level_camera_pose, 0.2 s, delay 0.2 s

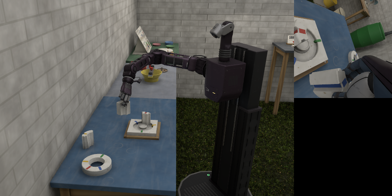R -132 657 1495, -38 92 -7, 20 1 -98, 22, tips 13 26 105, 19 60 106, 4 61 105, -8 34 55, -18 33 50. Base. Camera 807, 0 39 92, 100 0 0
R467664624462592493520501402022t500500500i500500500m500500500r500500500l500500500 B500500500

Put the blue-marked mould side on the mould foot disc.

R478657619469592477562501422007t500517495i500491498m499492497r500500499
